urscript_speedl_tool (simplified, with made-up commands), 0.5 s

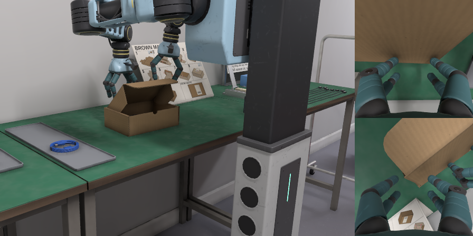R -40 251 1452, -13 99 -4, -99 -13 -9, 57, tips 19 -37 131, 19 35 131, -19 38 131, -19 -37 131. L -199 307 1396, 0 100 0, -72 0 -70, 61, tips 18 39 131, 19 -38 131, -19 -38 131, -19 38 131. Base. Camera 426, 1 27 96, 100 -3 0

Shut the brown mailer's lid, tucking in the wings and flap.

right: speedl(in_tool([0.207, 0.025, -0.008, 0.03, -0.41, -0.79]), a=5)
right: rq_move(118)
right: set_thumb([0.000, 0.000, 0.000])
right: set_index([0.000, 0.004, 0.000])
right: set_middle([0.000, 0.000, 0.000])
right: set_ring([0.000, 0.000, 0.000])
left: speedl(in_tool([0.001, 0.001, 0.001, 0.00, 0.00, 0.00]), a=5)
left: rq_move(119)
left: set_thumb([0.000, 0.000, 0.000])
left: set_index([0.000, 0.000, 0.000])
left: set_middle([0.000, 0.000, 0.000])
left: set_ring([0.000, 0.000, 0.000])
set_base([0.000, 0.000, 0.000])
